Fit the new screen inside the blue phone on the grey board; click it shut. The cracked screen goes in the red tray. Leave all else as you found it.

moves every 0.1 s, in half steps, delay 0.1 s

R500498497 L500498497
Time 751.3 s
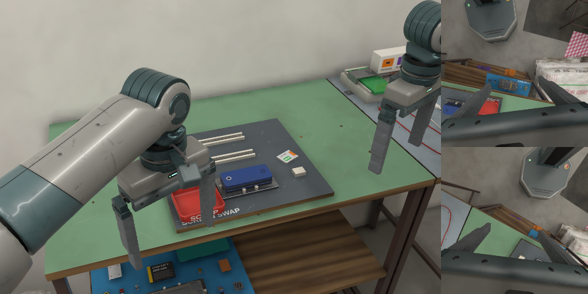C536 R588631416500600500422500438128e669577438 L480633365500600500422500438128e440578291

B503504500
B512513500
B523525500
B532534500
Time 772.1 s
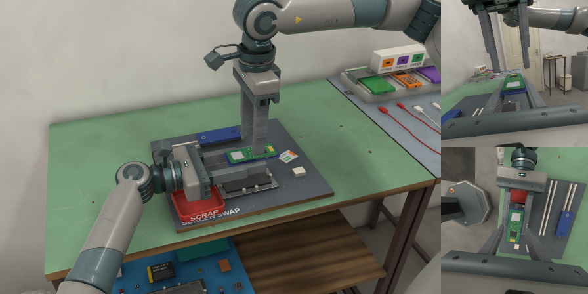C536 R516629426500600500472500596057e600565442 L521639428596500529529500404047e444650325

R499532499
R500520497
R500510497
hold
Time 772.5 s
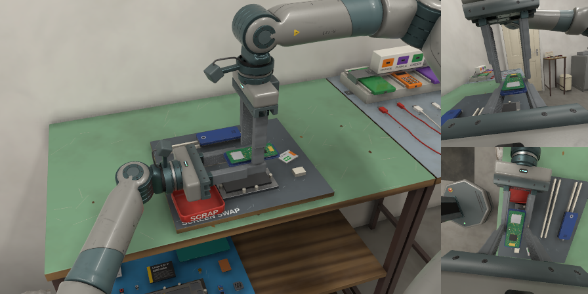C536 R516635426500600500472500596057e600568442 L521639428596500529529500404047e444650325

hold
hold
R500498497500498500481
hold
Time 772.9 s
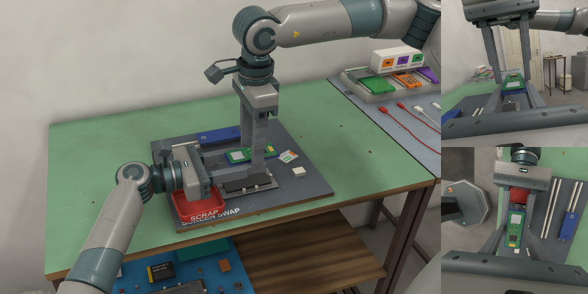C536 R516635426500600500472500596056e600568443 L521639428596500529529500404047e444650325

hold
R500498497500500500500
hold
R500498497500500500496
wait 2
R500480497
R499464501
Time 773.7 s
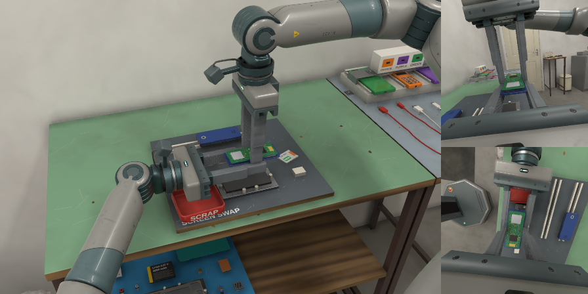C536 R516635426500600500471500596041e600568443 L521639428596500529529500404047e444650325

R493452518
R486454540
R474470571
R464492595e467506498
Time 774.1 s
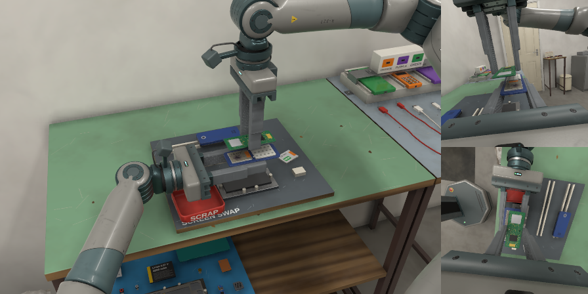C536 R515628430500600500471500596041e599566442 L521639428596500529529500404047e444650325

R460522605
R461546603
R467572589
R473592575
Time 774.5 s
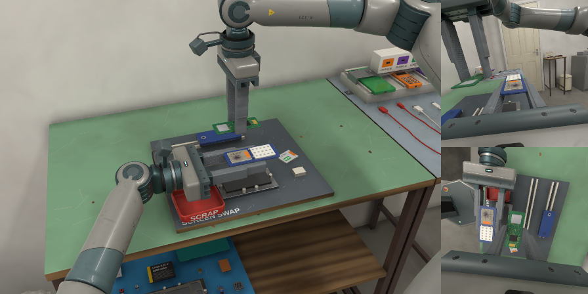C536 R508632448501600499471501596041e594568442 L521639428596500529529500404047e444650325

R481604555
R487606538
R493598521
R496582510
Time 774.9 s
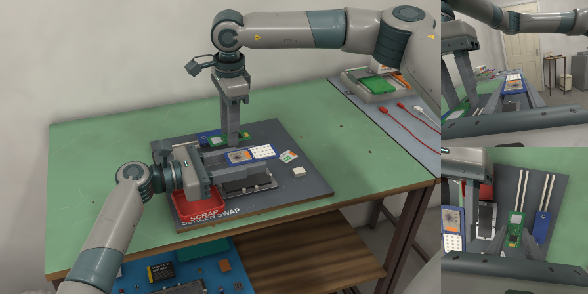C536 R505649457501600499471501596041e589578443 L521639428596500529529500404047e444650324

R499564501
R499546499
R500530497
R500516497
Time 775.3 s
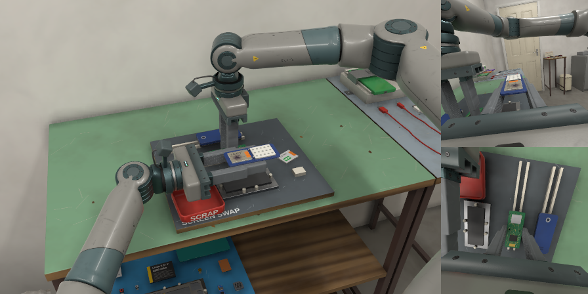C536 R505660458500600500471500596041e588585444 L521639428596500529529500404047e444650324

R500508497
R500502497500500500514
hold
hold
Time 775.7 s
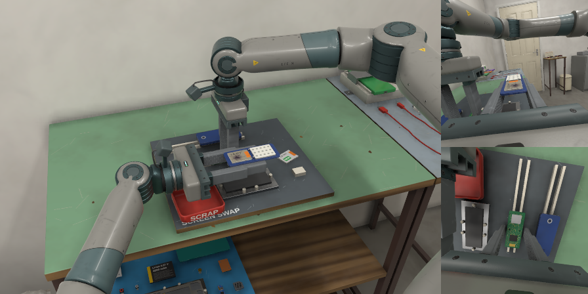C536 R505662458500600500471500596055e588586444 L521639428596500529529500404047e444650324

hold
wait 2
R501480499e494486497
R501464499
R501442496
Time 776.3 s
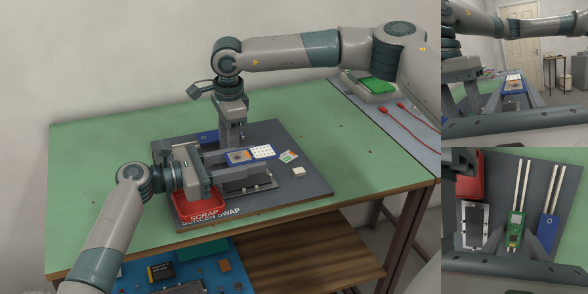C536 R505661458500600500471500596055e588586444 L521639428596500529529500404047e444650324

R503426492
R503406483
R503390472500500500497
R506386455
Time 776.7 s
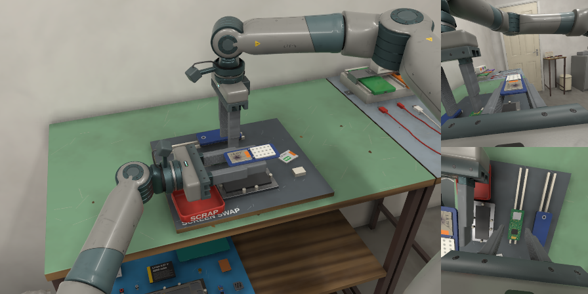C536 R505648457500600500471500596054e589579444 L521639428596500529529500404047e444650324

R510390436
R514408415
R517428398499500499495
R517454390e509464492
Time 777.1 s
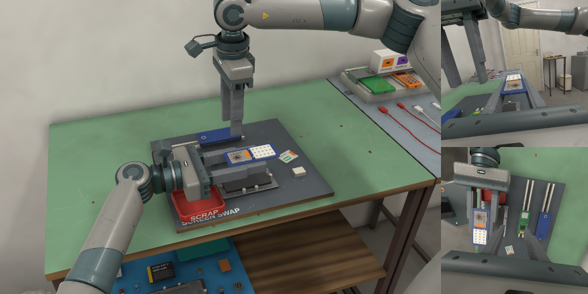C536 R506631446500600500471500596047e591570442 L521639428596500529529500404047e444650325

R517476387
R516498400
R513510419
R509512449
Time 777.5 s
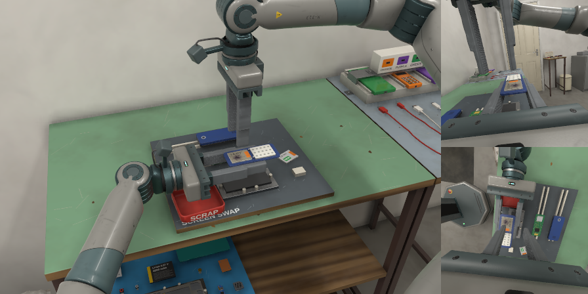C536 R509627429500600500471500596047e593564441 L521639428596500529529500404047e444650325

R506506475500500500497
R501502490
hold
hold
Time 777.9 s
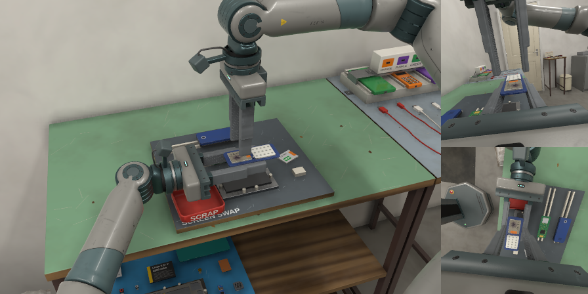C536 R510629424500600500471500596044e593564441 L521639428596500529529500404047e444650325

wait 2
R500516497
R500530497
R500538497
R500530497
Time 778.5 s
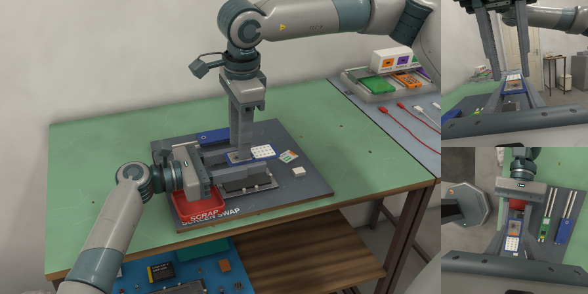C536 R510632424500600500471500596044e593566441 L521639428596500529529500404047e444650325

R500518497
R500510497
hold
hold
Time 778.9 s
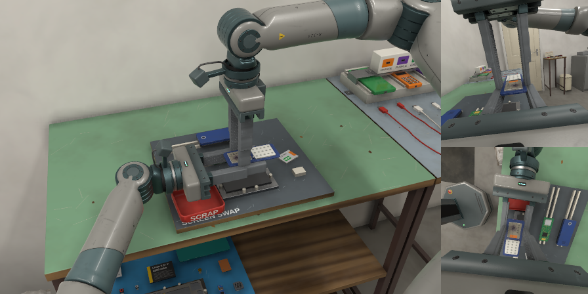C536 R510635424500600500471500596044e593568442 L521639428596500529529500404047e444650324

R501500499
R501500499500500500485
hold
hold
hold
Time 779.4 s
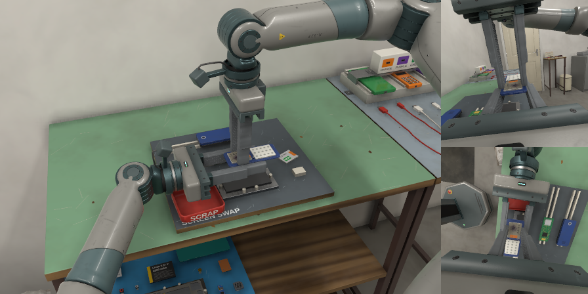C536 R510635424500600500471500596033e593568442 L521639428596500529529500404047e444650324

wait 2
R500492497
R500482497
R500468497
R499456496 L500498494
R492452494500498500500 L497498483
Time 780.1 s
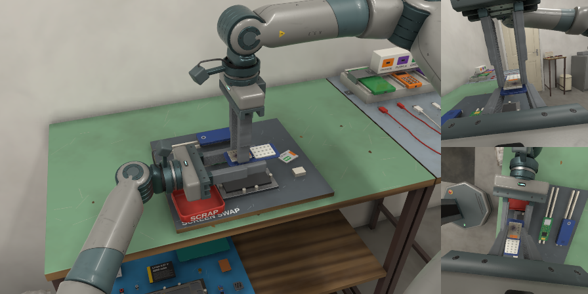C536 R510633424500600500471500596033e593567441 L521639428596500529529500404047e444650325

R479456490500494500500 L494500466
R459474484500492500500e453486487 L487500445
R439494479500490500500e434494484 L483498426
R431518476500488500500e427508486 L478498409
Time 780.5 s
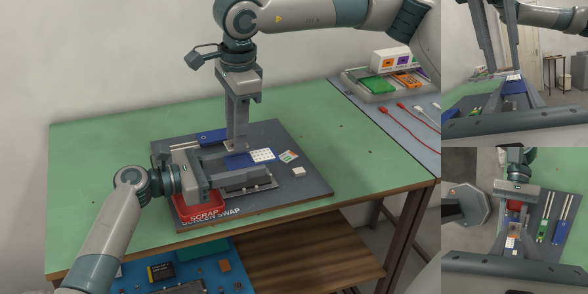C536 R507626423500600500469500595033e590564440 L521639423596500529529500404047e441651321

R431536476500488500500e428520487 L476500397
R439552479501488501500 L476500391
R445560481501488501500 L478500390
R453568484501488501500 L481498398
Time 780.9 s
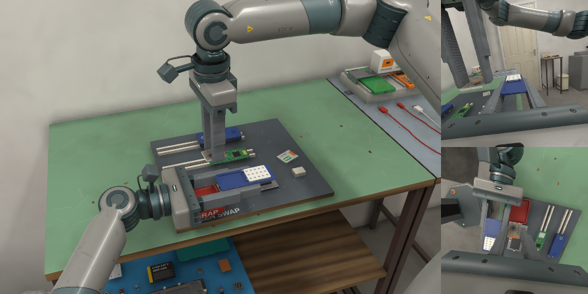C536 R495631420501600500462501593033e578566438 L516639408595500530530500405047e434653306

R463572489500490500500 L482498411
R473576490499488501500 L486498429
R482574493499490501500 L490498448
R490566496501490501500 L496498467
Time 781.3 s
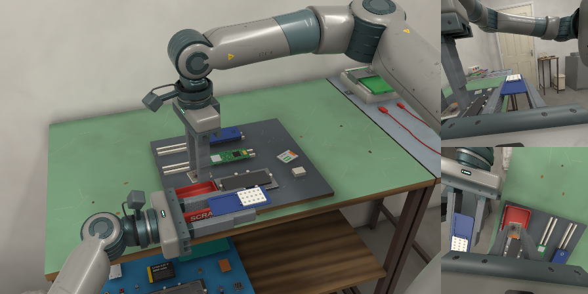C536 R488643418501600500456501590033e571573437 L513639392596500530530500404047e429655291

R496552499501492501500
R500532497
R501514499
hold
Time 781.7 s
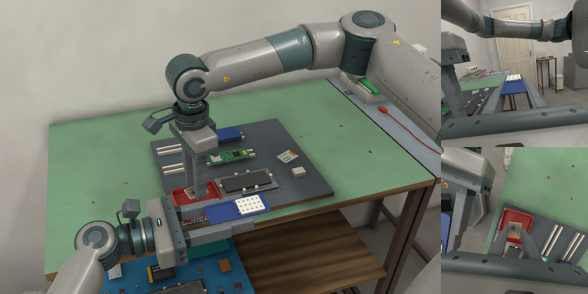C536 R486653417500600500452500588033e569579437 L512639388596500529529500404047e428655287

hold
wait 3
R503498500 L501500501
hold
hold
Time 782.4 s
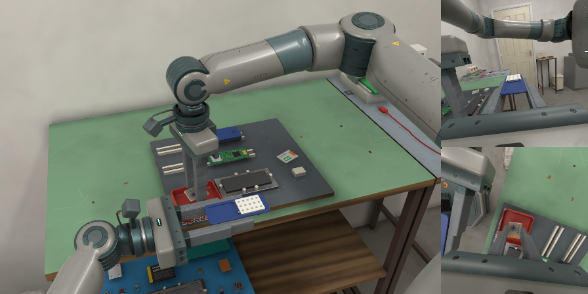C536 R486654417500600500452500587033e569579438 L512639388596500529529500404047e428655287

L503498500
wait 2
R501518499
R503536500
R504544499
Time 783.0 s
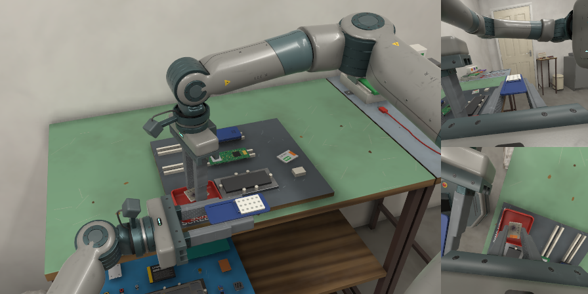C536 R487655417500600500452500588033e569579438 L512639388596500529529500404047e428655288

R503536500
R501524499
R501512499
hold
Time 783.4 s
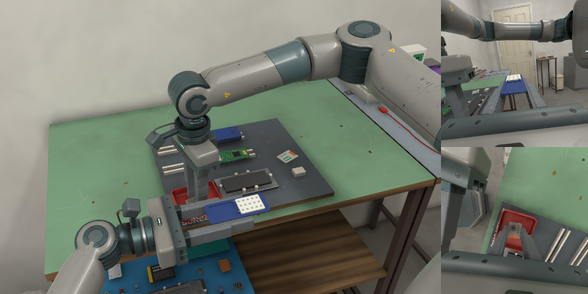C536 R487662417500600500452500588033e569583438 L512639388596500529529500404047e428655288

R501500499500500500512
hold
hold
hold
R503478497
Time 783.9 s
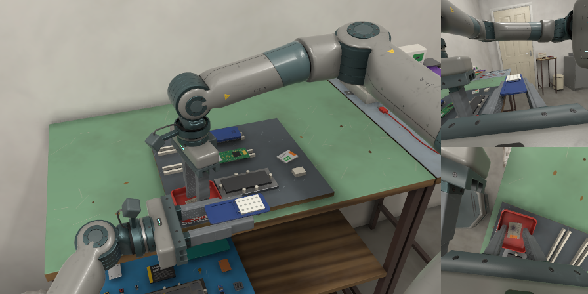C536 R487662417500600500452500588045e568584438 L512639388596500529529500404047e428655288

R506456500e503472497
R521442513500498500500
R542444528500494500500 L503498500
R569458550500492500500 L507498513
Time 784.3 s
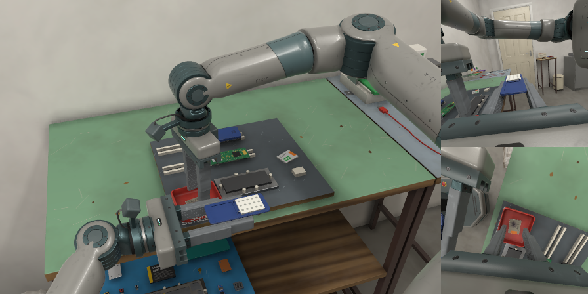C536 R488656418500600500451500587045e570580438 L512639388596500529529500404047e428655288

R592470567499492501500 L510498530
R607482580500492500500 L515498552e513494555
R613488582500492500500 L518498569
R613494582500490500500 L522498588
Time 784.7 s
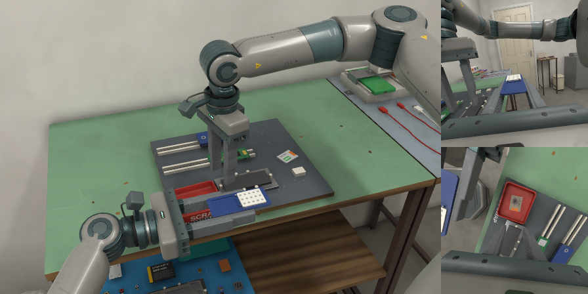C536 R503651430500600500447500585045e585578442 L513639394596500529529500404047e429655292

R614498581500490500500e613510515 L525498599
R614502581501490499500e610510509 L526498606
R614506581501490499500e605510503 L528498605
R609512578500490497500 L525498596
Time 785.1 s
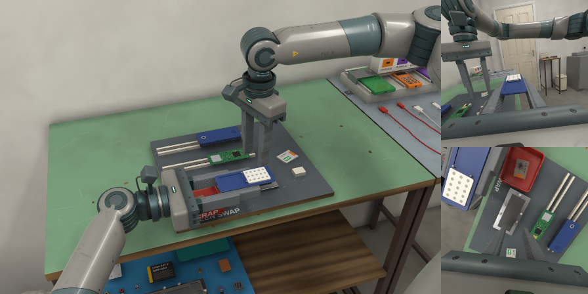C536 R522651444499600500442500581045e605579445 L517639411596500528528500404047e435653307

R602514574499492499500 L521498584
R585520563500492500500 L515498567
R566522547501492499500 L511498548
R540516526 L507498527
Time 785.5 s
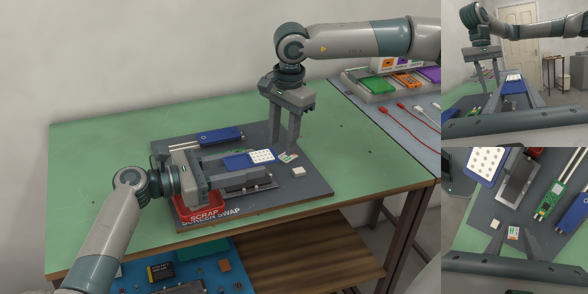C536 R539654456500600499438500578045e622582445 L521639425596500528528500404047e442651321

R518508510
hold
hold
hold
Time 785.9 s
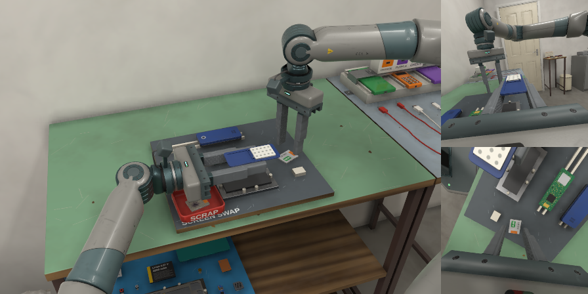C536 R542656459500600500436500577045e626584445 L521639428596500529529500404047e444650325

hold
hold
L499496496
R496496496
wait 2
R500498497 L499498496
